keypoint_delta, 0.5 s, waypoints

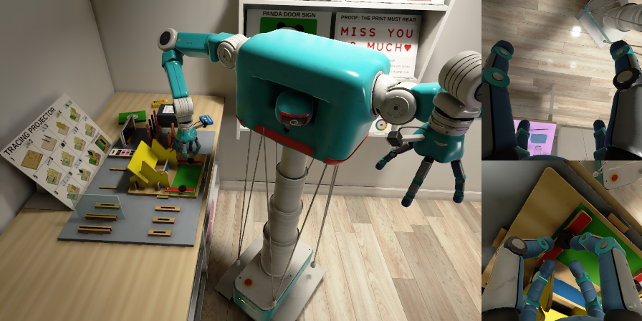R -200 771 990, 1 100 0, -17 0 -99, 30, tips 0 -21 123, 22 0 123, 0 22 122, -21 0 122. L 361 398 433, 0 100 0, -78 0 62, 126, tips 0 73 123, 73 0 123, 0 -73 123, -73 0 123. Base. Camera 862, 1 63 77, 100 -2 0

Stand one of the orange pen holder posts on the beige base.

R447461578517499501482500504t500499500i501500500m500501500r498500501 L500500500 B500500500
